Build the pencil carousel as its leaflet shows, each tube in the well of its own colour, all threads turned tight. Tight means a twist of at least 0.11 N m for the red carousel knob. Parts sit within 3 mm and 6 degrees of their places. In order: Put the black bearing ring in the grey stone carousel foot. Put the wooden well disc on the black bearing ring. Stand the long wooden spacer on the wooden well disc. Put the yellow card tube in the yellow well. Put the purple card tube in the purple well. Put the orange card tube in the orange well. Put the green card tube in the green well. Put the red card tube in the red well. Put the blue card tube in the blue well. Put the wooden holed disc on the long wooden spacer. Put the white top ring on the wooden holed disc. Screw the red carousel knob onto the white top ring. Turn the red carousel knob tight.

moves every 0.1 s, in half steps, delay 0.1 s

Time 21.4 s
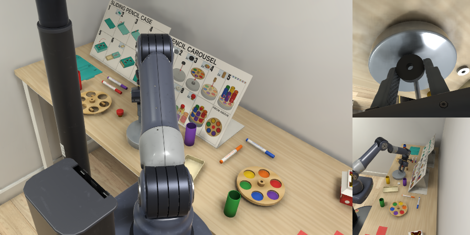C539 R487715503504594467599500513039e494613454

R497500516532500503500
R497502518530500505500
R497502516528500505500
R497504512524500503500
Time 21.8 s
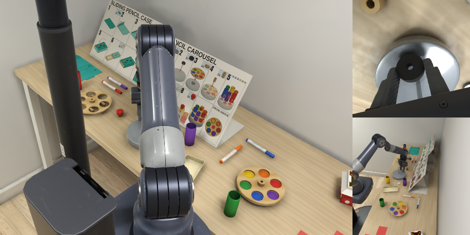C539 R486715507501599490599500513039e494604449

R498502508516500501500
R500500502508500500500
hold
hold
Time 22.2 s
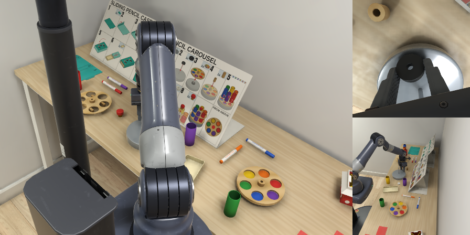C539 R486716509500600500599500513039e494601446

hold
R500502498
R500506494
R502508492
R502508492496500500500
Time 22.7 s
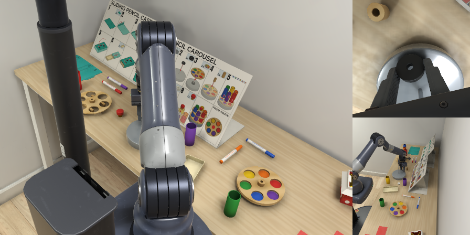C539 R486716509500600500599500513039e494601446

R502506492492500500500
R502506494492500500500
R502506494492500500500
R502508492492500498500
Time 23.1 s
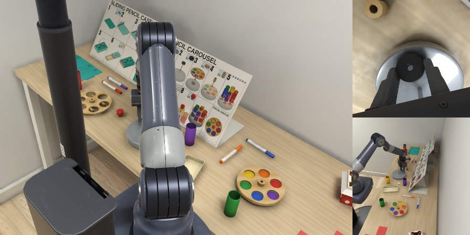C539 R486717508500600497599500513039e494602447

R502508494492500498500
R502508494490500498500
R502506494490500500500
R502506494492500500500
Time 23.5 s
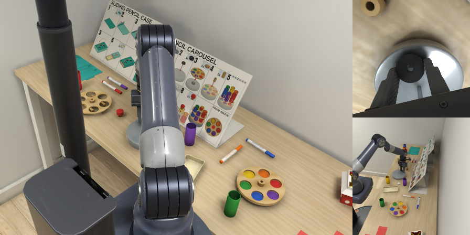C539 R486718507501600490599500513039e494604449

R502508494492500498500
R502508496492500498500
R502508496494500500500
R502508496496500500500
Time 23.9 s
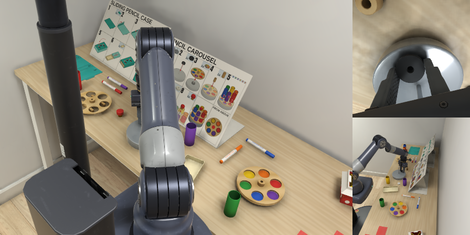C539 R486719507502599485599500513039e494607450

hold
hold
hold
hold
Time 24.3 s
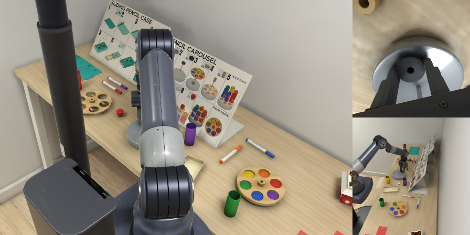C539 R486719506502599483599500513039e494608451

R502500498500500500510
R502500498500500500508
hold
R500498498
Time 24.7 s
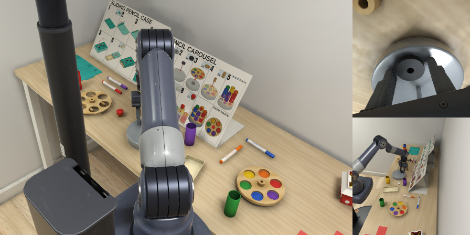C539 R486720506502598483599500513049e494608451

hold
R500496498492500498500
R500494498484500497500
R500494498478500497500
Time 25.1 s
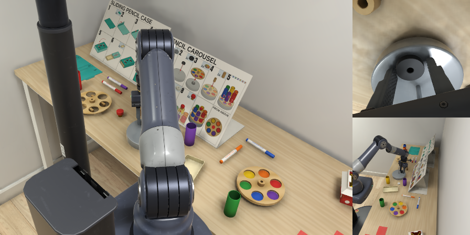C539 R486719506503598480599500513047e494609452

R500496498476500497500
R500498498478500497500
R500498498480500497500
hold
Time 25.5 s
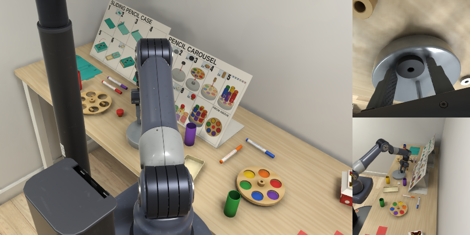C539 R486719506505593465599500513047e493618456

hold
R500498496500500500500
R500500498500500500486
hold
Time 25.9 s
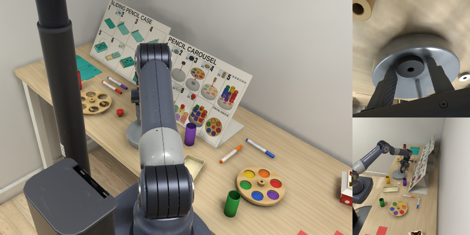C539 R486719506505591460599500513047e493621457

R500498498
hold
hold
R502498498500500500493
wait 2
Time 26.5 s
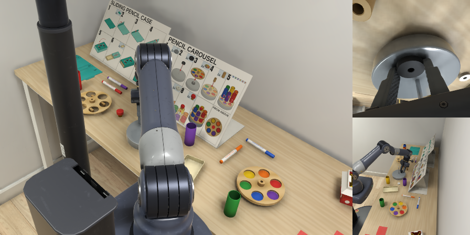C539 R486719506505591460599500513038e493622457

hold
R500478498
R500456498
R500428498
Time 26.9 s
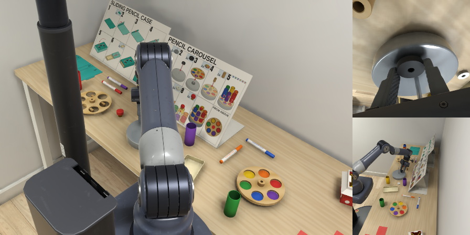C539 R486716506505591460599500513038e493621457

R500410494
R501404488
R503412480
R503432478
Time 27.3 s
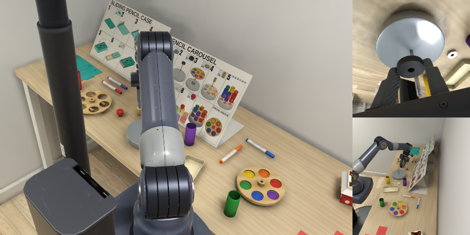C539 R486697505505592460599500513038e494610452

R503454482
R500478490
hold
hold
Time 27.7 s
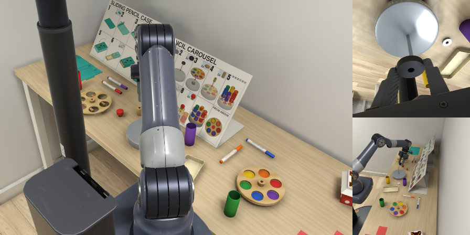C539 R487689502505591460599500513038e494603448

hold
R503502480
R506506466
R506506462
R505504468
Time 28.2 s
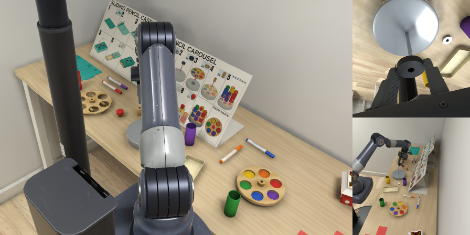C539 R487690499505591460599500513038e494601446

R503502480
R502500492
hold
hold
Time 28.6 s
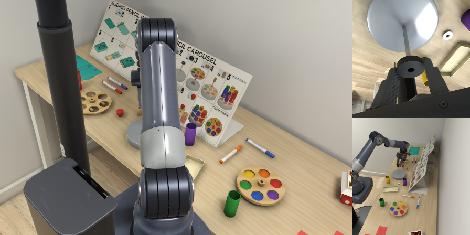C539 R488691495505591460599500513038e495598444

hold
R500502498500502500500
R500508498
R500510498
R500510496
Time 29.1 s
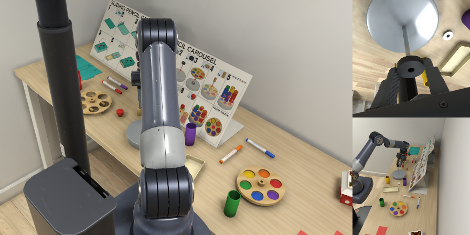C539 R488692495505591460599500512038e495598444

hold
hold
hold
R502516498
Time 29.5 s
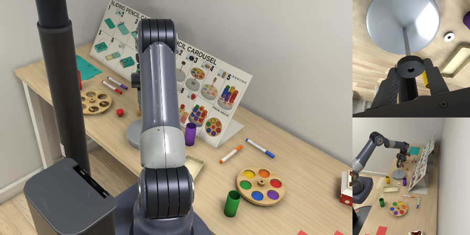C539 R488694495505591460599500512038e495599445

R502536498
R500552498
R500564498
R500562498
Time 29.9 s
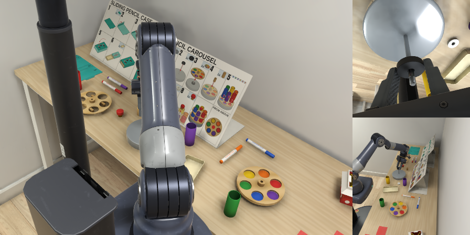C539 R488704495505591459599500512038e494604448

R500562498
R500554498
R502544498
R502530498
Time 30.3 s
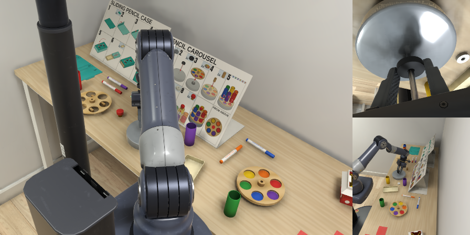C539 R488715495505591459599500512038e494609451

R500518498
hold
hold
hold
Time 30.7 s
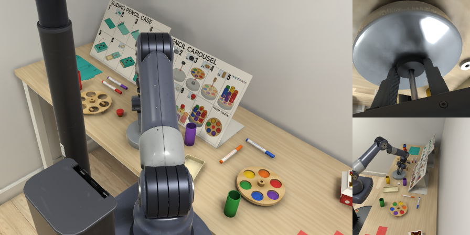C539 R488719495505591460599500512038e494612453

R500498498500500500510
hold
hold
hold
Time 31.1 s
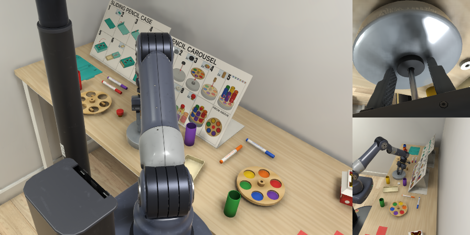C539 R488719495505591460599500512048e494612453

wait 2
R502478498
R504456494502498500500
R511432478504494500500
R520422461504492502500
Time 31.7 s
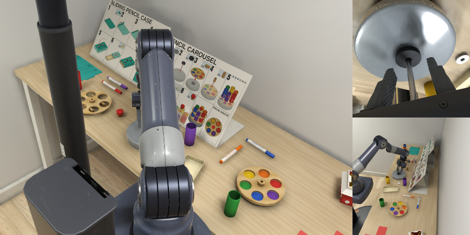C539 R488713494506592460599500514048e494608451

R533430439504488502500
R546448422506484500500
R554466412508482500500
R560478411508480502500
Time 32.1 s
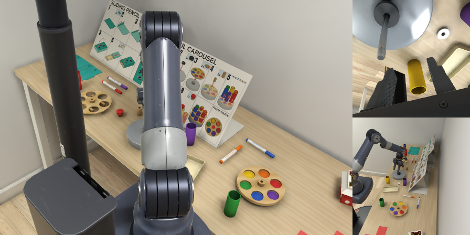C539 R496699480508593465597500523048e497591439

R566490413510478504500
R572498419510476504500
R578504423510476504500
R579510428510476504500
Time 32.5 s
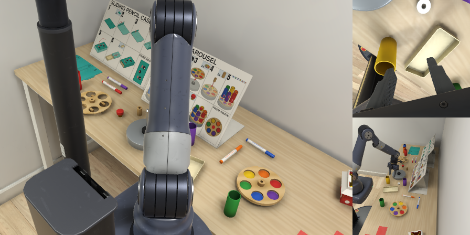C539 R511698462511596474592500540048e504578423

R583514434510474504500
R587516440510474506497
R592518448510474506500
R596518452510474506500
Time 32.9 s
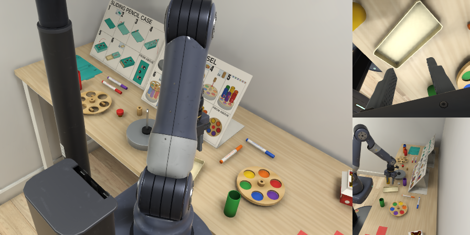C539 R530701449510598484583501556045e512573414

R596518460510474506500
R600520466510476506500
R601520473508478508500
R603518479506478508500
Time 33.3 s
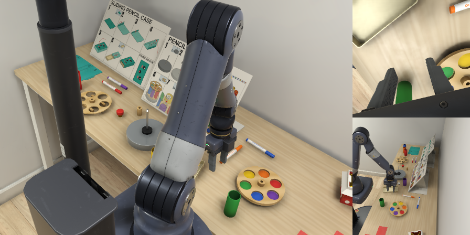C539 R551705440507600493571500571045e524573409

R605518487506478506500
R607518491506480506500
R600516497506484506500
R592514500504488504500
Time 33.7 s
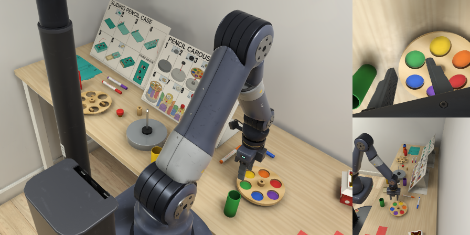C539 R574709438501600498559501581045e539577408

R568510501502490502500
R544506500
R520502501500498500500
R506500500
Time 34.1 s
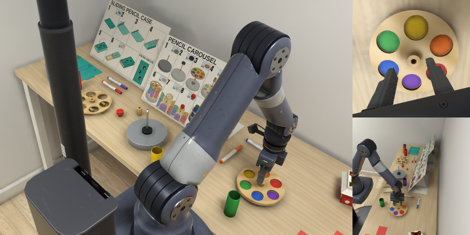C539 R587711438500600499554501584045e549583408

hold
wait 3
R498500500
hold
hold
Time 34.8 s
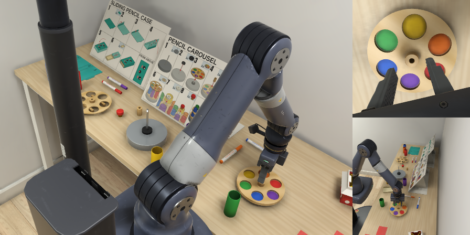C539 R587712438500600499554501584045e550583409

R498498500
hold
R500502498
R500518498
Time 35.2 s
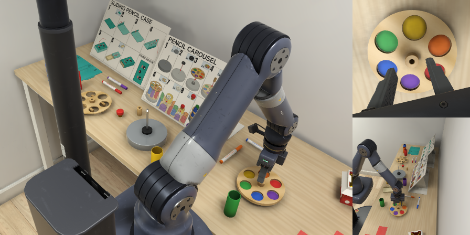C539 R587712438500600499554501584045e549583409

R500534500502500500500
R500538500
R500534500
R498520500
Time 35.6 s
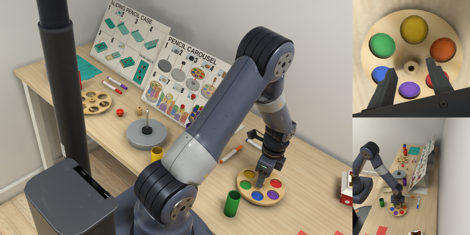C539 R587719438500600500554500584045e553586411

hold
hold
R500498498500500500467
hold
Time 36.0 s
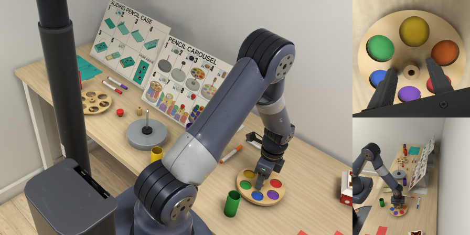C539 R587720438500600500554500584045e554588412

hold
hold
hold
hold
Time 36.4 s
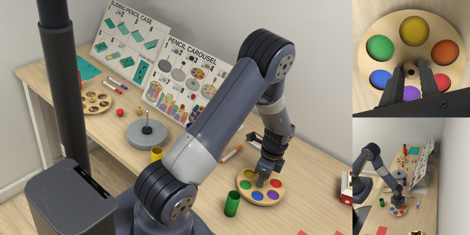C539 R587720438500600500554500584023e554588412

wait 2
R498480500
R492460504
R467444517500506500500
R443440531500512500500
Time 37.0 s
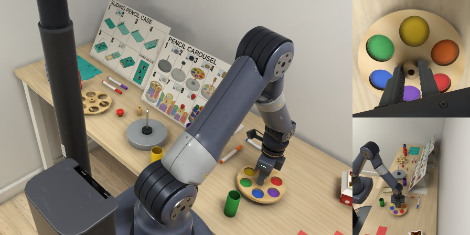C539 R586716439500600500554500584023e552585411

R424442543500516500500
R414450548500520500500
R410456550500522500500
R410460550500522500500
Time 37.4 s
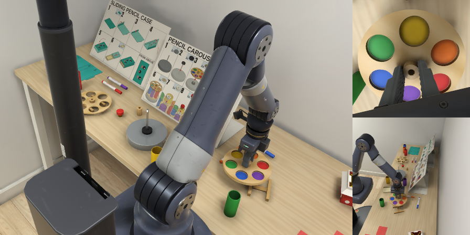C539 R571704448500600500563500577023e538577410

R410464550500524502500
R408466552500526502500
R407466554502526500500
R407468554502526500500
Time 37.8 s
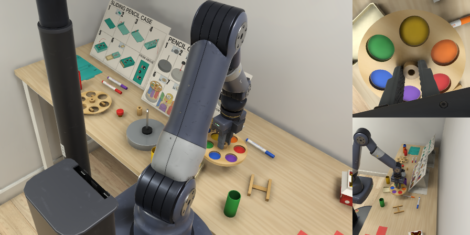C539 R551696459500600499576501565023e525573411

R407470554500528502500
R407472554500528502500
R407472554502528500500
R405472554502526500500
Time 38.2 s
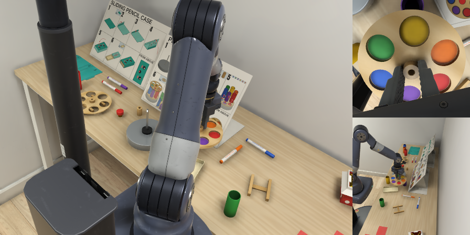C539 R528689473500600500589500545023e513572413

R405474554500526502500
R407478554500524502500
R405480554502522502500
R408484552502522500500
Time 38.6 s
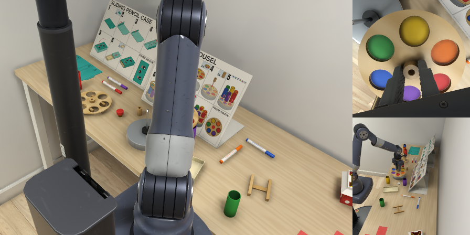C539 R510684483500600500595500530023e507574416

R412496550500520500500
R424508545500514502500
R451518530502508502500
R477524513502504500500
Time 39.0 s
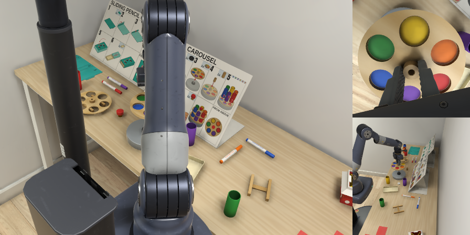C539 R491684494499600500599501516023e499578424

R494516502
hold
hold
R502498498
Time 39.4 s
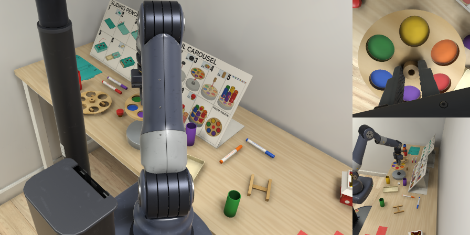C539 R487687496499600500599500514023e497580426

hold
hold
R502498498
R504498498
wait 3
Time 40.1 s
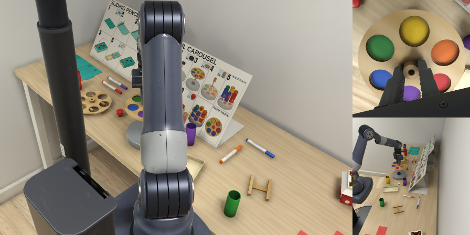C539 R488687496499600500599500514023e497580426

R500500498
R500504496500502502500
R500508496
R500510498
R500510498
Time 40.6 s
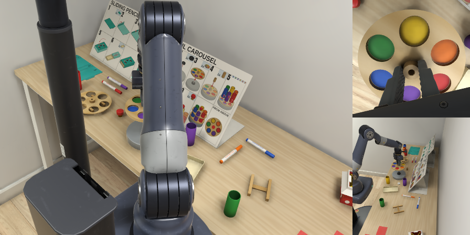C539 R488689496499600500599501513023e498581427

R502510498
R502508498
hold
hold
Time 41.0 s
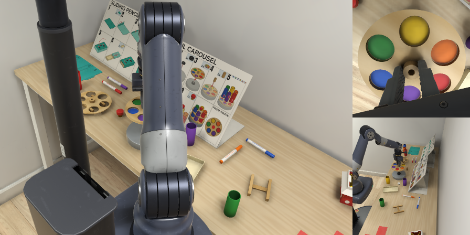C539 R488691496499600500599501513023e497582428

hold
R500514498
R500530498
R500546498
R500554498
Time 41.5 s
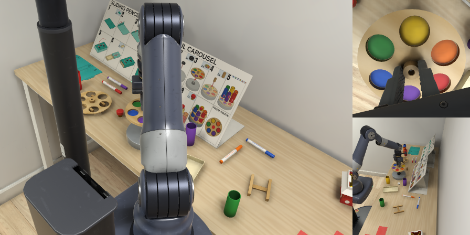C539 R488695496499600500599501513023e497583430

R500558498
R502556498
R502548498
R500536498
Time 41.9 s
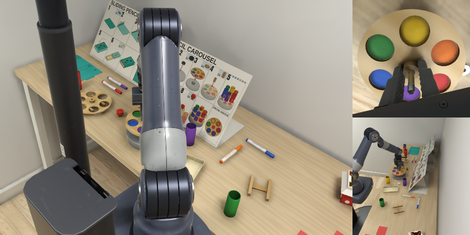C539 R488707496499600500599501513023e496589436

R500524498
R500514498
hold
hold
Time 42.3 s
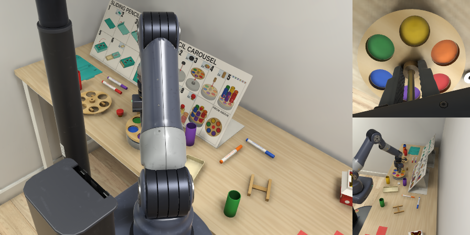C539 R488714496499600500599501513023e496592439

hold
hold
R500498498500500500510
R500498498500500500509
hold
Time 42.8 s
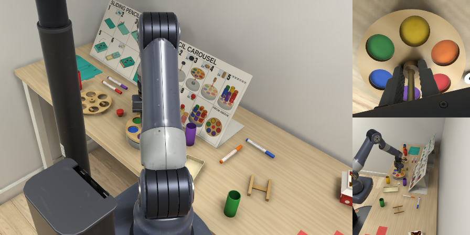C539 R488714496499600500599501513024e496592439

hold
hold
R502500498
hold
hold
R500498498
hold
hold
R500498498
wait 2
R500482498
R498468504
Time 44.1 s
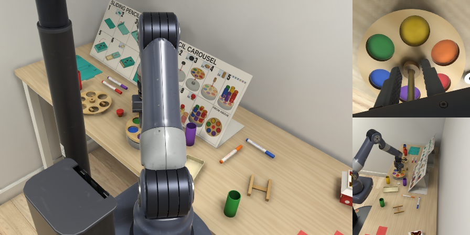C539 R488714496499600500599501513032e496592439

R491466530
R483476561
R476494585500500498500
R474506597500500498512
